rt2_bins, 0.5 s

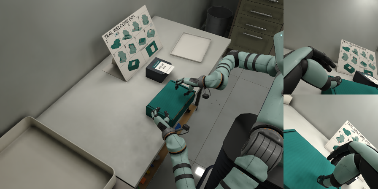R 473 -26 962, 36 11 -93, 93 1 37, 40, tips 13 13 104, 17 66 106, 3 66 106. L 478 154 977, 38 -89 -25, -90 -30 -30, 22, tips 13 -23 104, 18 -57 105, 4 -58 105. Base. Camera 151 792 1860, 39 -56 -73, -82 -57 0

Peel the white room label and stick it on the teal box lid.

0 149 53 128 126 62 142 139 128 128 128 128 127 128 128 126 128 140 113 141 181 154 162 171 128 131 129 128 126 128 128 127 128 128 128 128
